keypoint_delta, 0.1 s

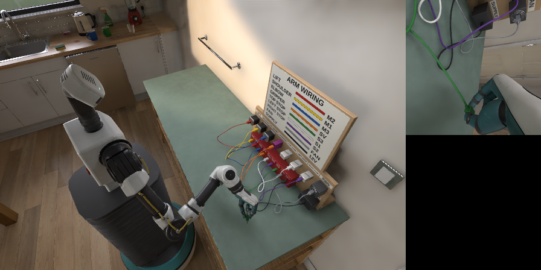R 141 967 414, -10 81 -58, 99 5 -10, 1, tips 15 35 124, 16 58 125, 6 44 65, -9 41 57, -21 41 52. Base. Camera 1039, -5 72 69, 100 6 0

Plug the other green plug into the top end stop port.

R477470508505499497496502504t503517494i502485494m500501498r499501499l500500500 B500500500
